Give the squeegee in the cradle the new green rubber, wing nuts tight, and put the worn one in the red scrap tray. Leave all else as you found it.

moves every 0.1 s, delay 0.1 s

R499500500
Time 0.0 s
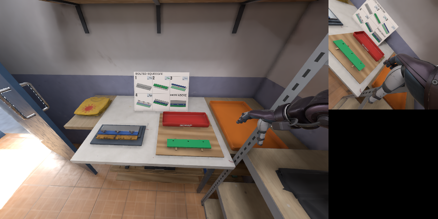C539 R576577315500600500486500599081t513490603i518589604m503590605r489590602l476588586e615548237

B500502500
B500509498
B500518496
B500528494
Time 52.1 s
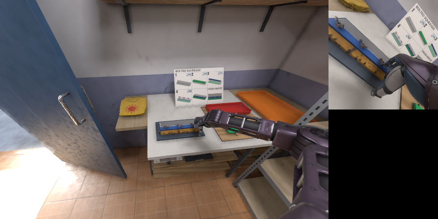C539 R549624359500600500488500599043t513501605i513577605m505537563r492534556l482533550e597562288

R497489496
R497486498
R494486509
R492488520e488493514
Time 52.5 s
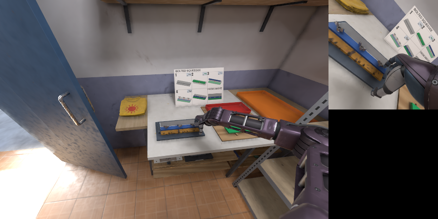C539 R548620358500600500488500599043t513501605i513577605m505537563r492534556l482533550e597561287

R489492527
R489496527
R492499518
hold
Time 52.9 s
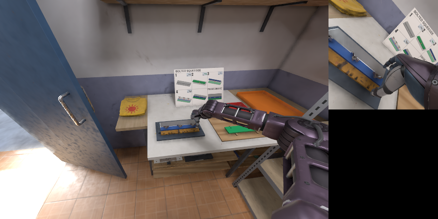C539 R545618368500600500488500599043t513501605i513577605m505537563r492534556l482533550e592560294

R499499500
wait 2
Ri500501500
Rt500497500i501504500m499501509
Rt500493500i504508500m499508527
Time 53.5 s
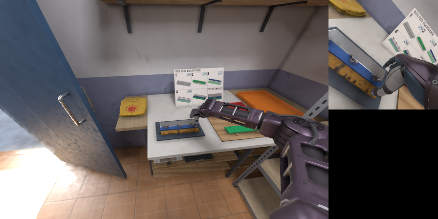C539 R544618369500600500488500599043t513501605i513577605m505537563r492534556l482533550e590560295

Rt500490499i506510499m499532539
Rt500491498i506507499m501550532
Rm501541516
Rm501526502
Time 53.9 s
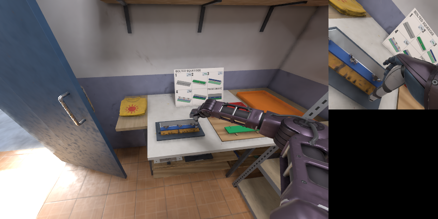C539 R544618369500600500488500599071t513492604i519588605m504564603r492534556l482533550e590560295

Ri500501500
hold
Rm500501500
hold
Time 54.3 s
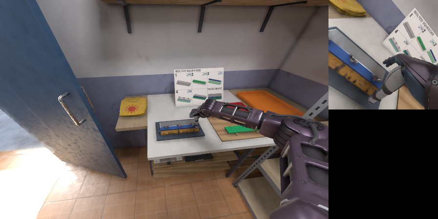C539 R544618369500600500488500599081t513489603i520589604m505590605r492534556l482533550e590560295

Rt500516501i500489501m500489500
Rt500517501i500488501m500488500
Rt500515501i500487500m500488500
Rt500513500i500489500m500488500
Rt500514500i500488500m500488500
